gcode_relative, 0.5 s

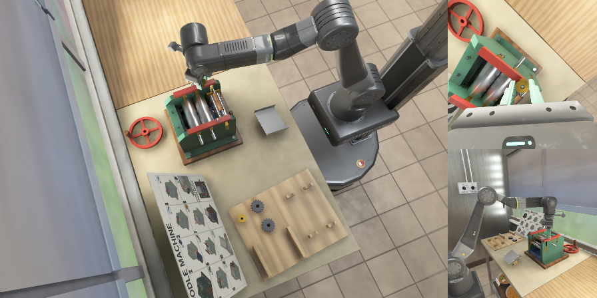R 620 -194 205, 0 0 -100, -71 -71 0, 27. Base. Camera 729 362 1144, -9 -30 -95, -93 37 -3

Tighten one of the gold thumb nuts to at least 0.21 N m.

G91 G1 X0.4 Y0.4 Z-0.6 A-0.1 B0.1 C-60.2 S0.0
